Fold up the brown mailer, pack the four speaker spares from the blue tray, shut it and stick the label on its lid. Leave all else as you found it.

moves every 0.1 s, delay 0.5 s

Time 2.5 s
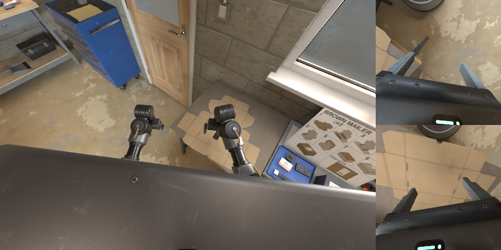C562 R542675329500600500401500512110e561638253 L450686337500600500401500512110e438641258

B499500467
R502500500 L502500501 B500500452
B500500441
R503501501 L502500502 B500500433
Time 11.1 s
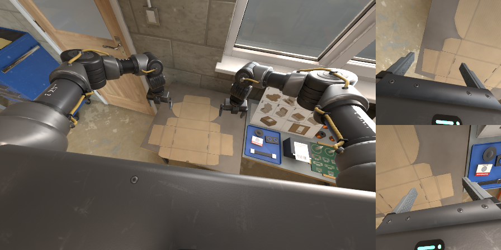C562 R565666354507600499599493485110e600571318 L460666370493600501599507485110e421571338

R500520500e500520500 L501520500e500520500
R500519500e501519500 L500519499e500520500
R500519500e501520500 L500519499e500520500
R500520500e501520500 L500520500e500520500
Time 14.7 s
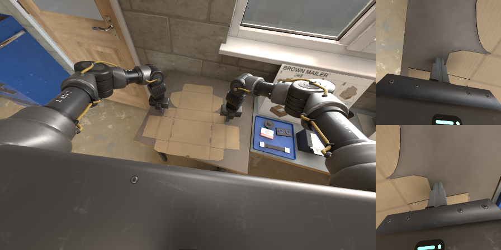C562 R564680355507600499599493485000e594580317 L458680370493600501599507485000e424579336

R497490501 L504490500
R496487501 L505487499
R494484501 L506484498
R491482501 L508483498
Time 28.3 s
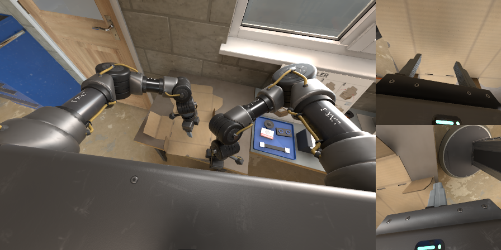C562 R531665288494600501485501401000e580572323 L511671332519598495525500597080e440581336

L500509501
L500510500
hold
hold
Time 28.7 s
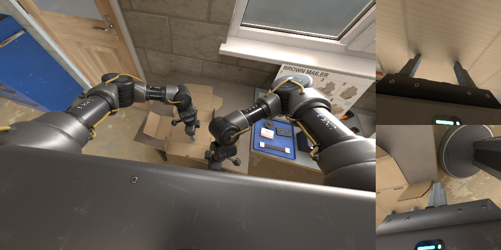C562 R530669288493600501485501401000e582579320 L512679332521598497515500599080e441588333

hold
hold
R501500503
R501500503
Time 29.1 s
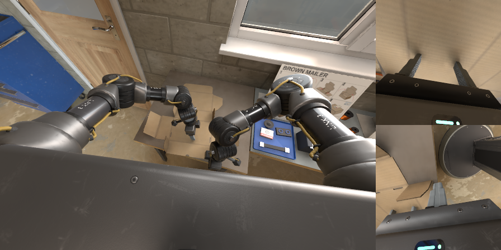C562 R530670288493600502485501401000e582579321 L512679333521598497515500599079e441589333

hold
hold
R503501506
R504500512
R504493514
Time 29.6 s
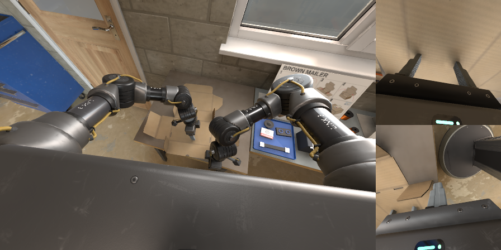C562 R531669289493600502485501401000e583579320 L512679333520598497515500599079e441589333

R503486516
R503483520
R504483526
R505485532
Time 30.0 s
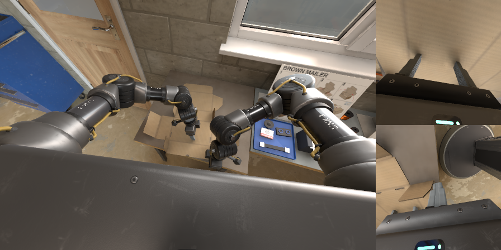C562 R531669291493600502485501401000e585578320 L512679333520598497515500599079e441589333

R506489536
R506495538
R506502538
R506508536e507496499
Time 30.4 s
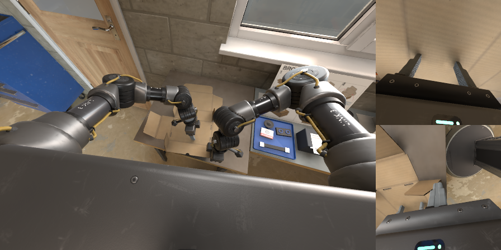C562 R532663297493600501486500401000e587573322 L512679333520598497515500599079e441589333

R506510535
R506497536502500500500
R506481539505500499500
R506483544506500499500
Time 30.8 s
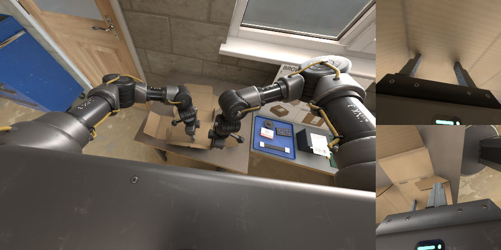C562 R534659311493600501486500401000e593565322 L512679333520598497515500599079e441589333

R507493550505500499500
R508499553505500499500e496493502
R508501554506500499500e492494503
R508502553506500500500e491497503
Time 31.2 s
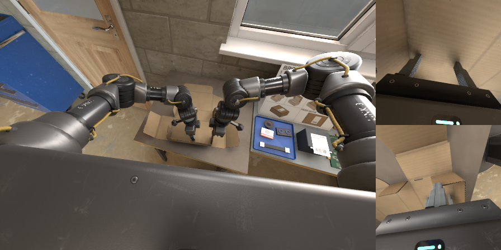C562 R537658325493600503486502401000e595563322 L512679333520598497515500599079e441589333

R508503552506500500500
R508506552506500499500
R507513548506500499500
R505529533506500499500
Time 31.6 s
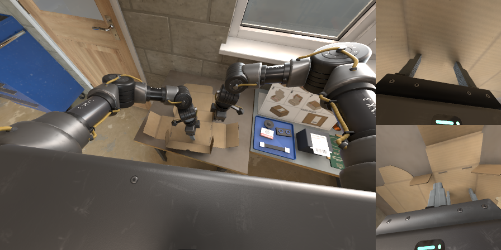C562 R539655347495599511486510402000e595558323 L512679333520598497515500599079e441589333

R503541514505500499500
R500530499
R499511490502501500500e505504498
R498495487502500500500e511493499
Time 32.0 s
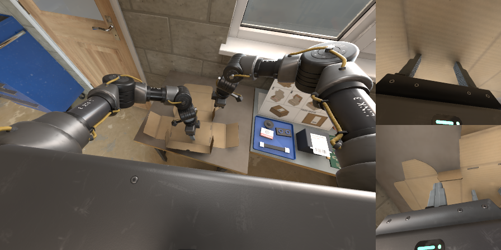C562 R543657369496598519486518403000e589558324 L512679333520598497515500599079e441589333

R499488486502500500500e514490499
R498484483502500500500e515487499
R497484477502500500500e514487499
R495486472502500500500
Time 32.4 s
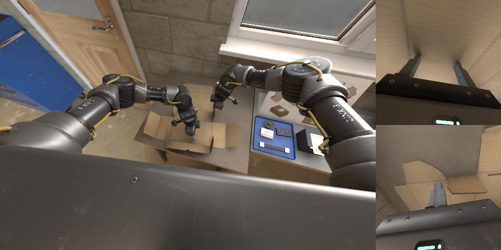C562 R543669373497597524486524404000e585567323 L512679333520598497515500599079e441589333

R494490468502500500500
R494496465502499500500
R495503465501499499500
R495511466501500499500
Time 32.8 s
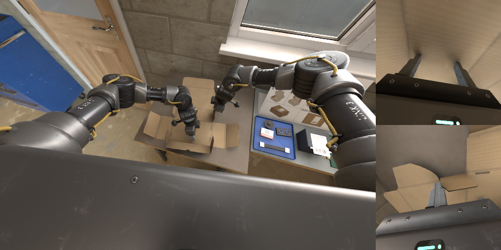C562 R543662366497596529486528405000e590563323 L512679333520598497515500599079e441589333

R495515469e495511500 L498506500500500500492
R497513482 L492490500500500501500
L483471499500500503500
R500505500 L477460498501500503500e483472512
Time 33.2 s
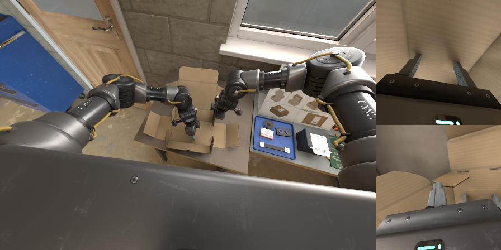C562 R541657353498594534486534407000e595560322 L512679333520598497515500599079e441589333

L472461493501500504500e481469512
R500505501500500500500 L468464489500500504500e480464512
L464470487500500504500e480462510
L460476485500500504500e477464507
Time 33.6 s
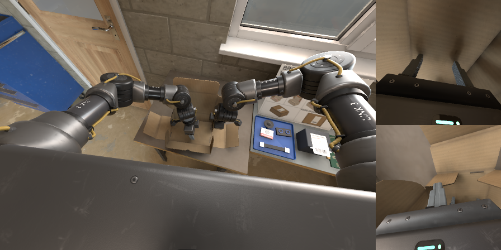C562 R539660342498594535486535407000e593563322 L509675332519598497515500599071e440588333

L457483483500500504500e474476502
L455493483500501504500e471487498
L456502486500501504500e474488497
L473514497499500503500e485497497
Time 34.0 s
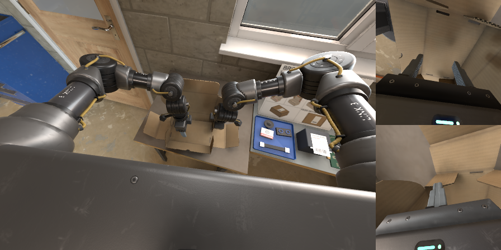C562 R539660342498594535486535407000e593563322 L497659329514599499514499599071e431575338

R501505501 L492522509
L501515519
L504502526
L505500529
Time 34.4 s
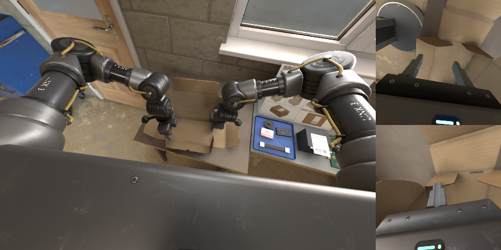C562 R539660342498594535486535407000e593563322 L479653321509600500515499599071e420564340

L505503529
L504507528
L503509523
L502511516
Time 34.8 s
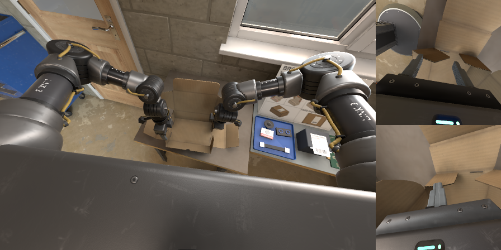C562 R539660342498594535486535407000e593563322 L475659326507600498515501599072e416565338

L501512509
hold
L500510503
hold
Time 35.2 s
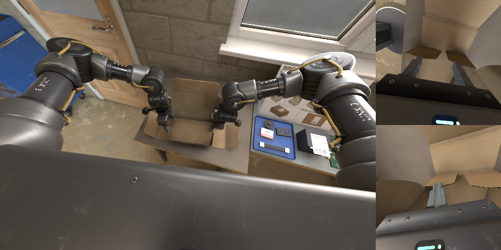C562 R539660342498594535486535407000e593563322 L476660337507600498515501599072e417564339

hold
R510492498496511504500
R520481492493522508500
R529485486492526509500 L500509500
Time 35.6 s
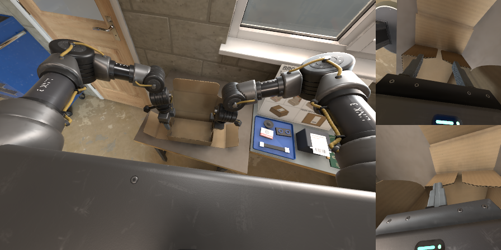C562 R539661343498593536486535407000e593563323 L477661341507600499515500599070e418565340

R535496481491526509500e541495484
R538503480491526510500e545499478
R538505480491526510500 L500509499
R540508482491526510500
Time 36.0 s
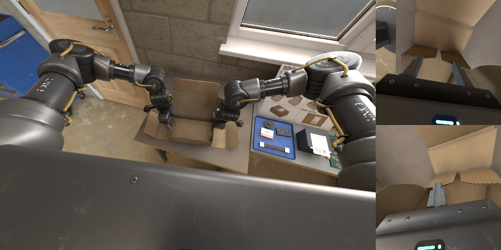C562 R542657341498595532474531408000e596562322 L477661341507600499515500599070e418565339

R540510486491526509500
R540514490492526509500
R535520494492525509500
R524530497492525510500 L499509499
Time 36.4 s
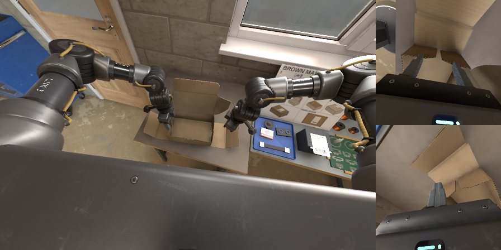C562 R557655332495597522438514423000e613560315 L477661341507600499515499599070e418565339

R510535500493524510500e507521485 L499509499500500500497
R489524505496515508500e496518498
R471508509499505507500e489512508 L499509499499500500500
R465497509501500506500
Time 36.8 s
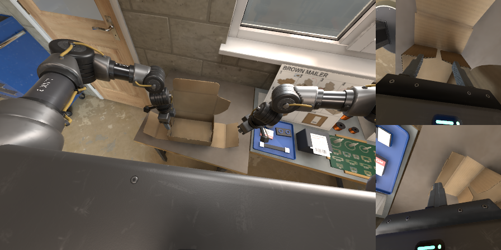C562 R574660326488598513412495453000e632563300 L477661341507600499515500599071e417565339

R466491507501499504500
R473483505500500500500
R478476505499500497510
R478475505500500495500 L499508499500500500503
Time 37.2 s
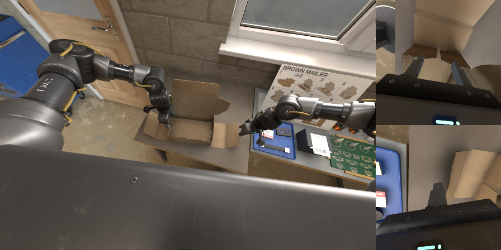C562 R574671327477597509404479480000e636571293 L477661340507600500515499599067e417565339

R476477506501500493531 L499508499500500500503
R475481508502500492500e466484529
R474485509502501491530e458484531 L498509499499500501500
R471492510503501490500
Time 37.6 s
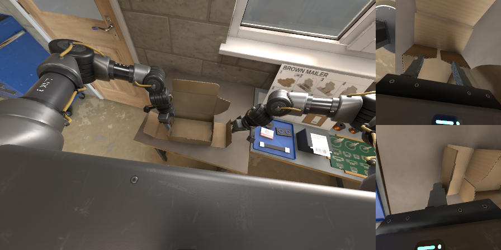C562 R562665329474596510405477480000e630572299 L477661340507600499515500599067e417565339

R468498510503500490522
R467505511504500489500
R469512509505501490503
R480521505508506494500
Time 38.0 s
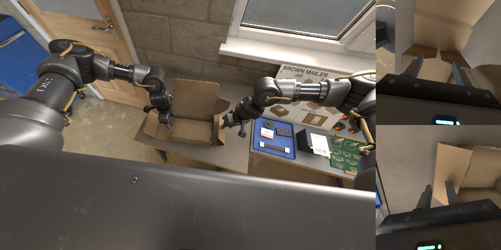C562 R551656331484598512403487480039e619565309 L477661340507600500515499599069e417565339

R491527500510511499496
R501529500512513502500e504554483
R508528502512514503460e518574468
R512528502511515503500e518569463
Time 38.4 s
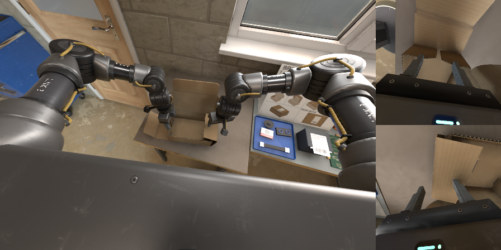C562 R538656335499598518402503481070e597563321 L477661340507600500515499599069e418565339

R511525503510515503460e512547470
R507517503507510502470e507525482
R507509502 L499509499
hold
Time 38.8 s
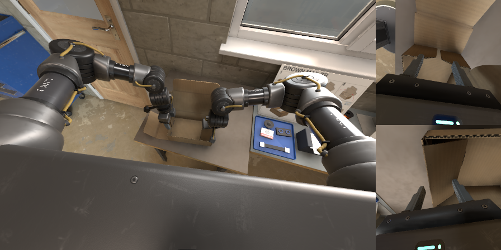C562 R535666335504595532400505498060e588576320 L477661340507600500515499599069e418565339

R503505502
R502508503
R502512503499500499497
R502514502499500499506
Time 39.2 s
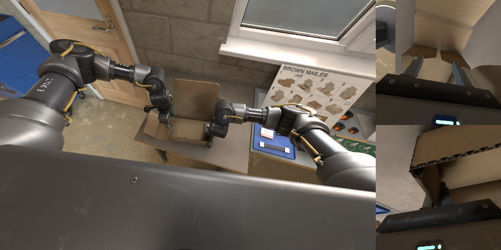C562 R537674336506590542401499515011e593598309 L477661341507600500515499599069e418565339

R502515502
R501516502
R502516502
R502518502
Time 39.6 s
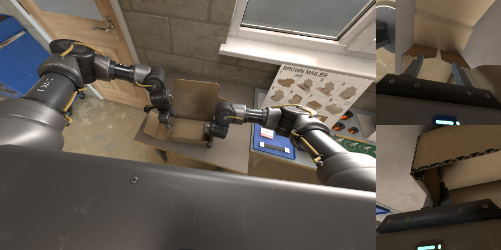C562 R537675336506590543401500515009e593598308 L477661341507600500515499599069e418565340

R502519502e504511491
R502518503
R502517503
hold
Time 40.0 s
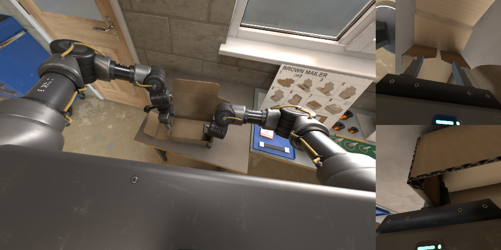C562 R537677337506591542401500515009e593599308 L477661341507600500515499599069e418565340

hold
hold
R501512504 L490495501498489499460
R501508504 L479484503497477497460
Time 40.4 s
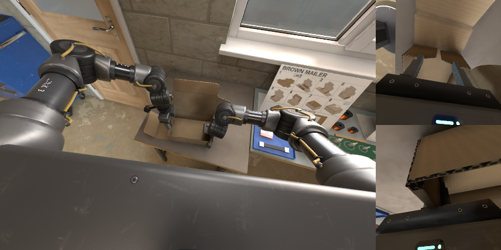C562 R537678337506592540401500515010e594601307 L477661342507600500515499599068e418565340

R501507504 L469484507497473497460
L461492508497474497460
L458499508497474497460
L458503509496473497469
L459506509496473497500
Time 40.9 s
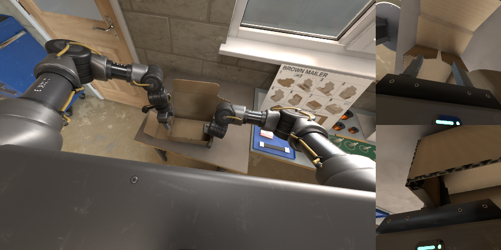C562 R537678336506592539401500515009e593601306 L474659341508600498503501600067e415565339

L459509508496473497500
L461514507497474497500
L464520507497474497500
L477530505497474497500e485513484
